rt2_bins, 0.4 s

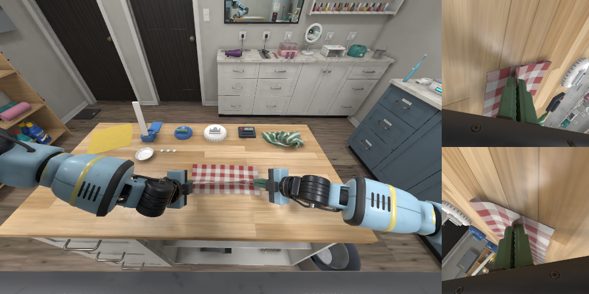R 477 -138 877, 53 57 -63, -77 0 -64, 2. L 465 116 889, 64 -21 -74, 76 0 65, 2. Base. Head 0 45. Camera 150 0 1395, 71 0 -71, 0 -100 0

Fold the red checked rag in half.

0 120 127 127 128 124 128 252 122 128 127 128 123 128 254 128 128 128 128 128
